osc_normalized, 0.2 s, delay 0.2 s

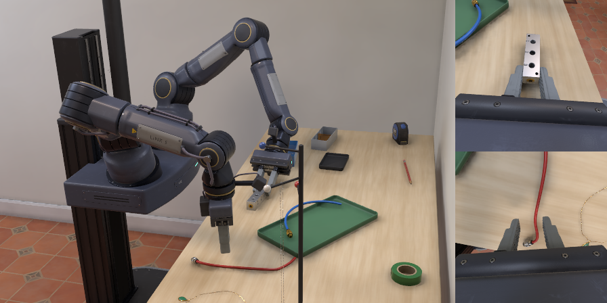R 451 -496 62, 3 4 -100, 30 -95 -3, 35. L 446 -138 21, -10 -85 -52, -99 12 0, 25. Camera 817 -1572 734, -29 88 -37, 96 29 -4

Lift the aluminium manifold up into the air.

[-0.038, -0.010, -0.006, -0.005, 0.007, -0.048, 0.36, 0.000, -0.002, 0.000, 0.000, 0.000, 0.000, 1.00]
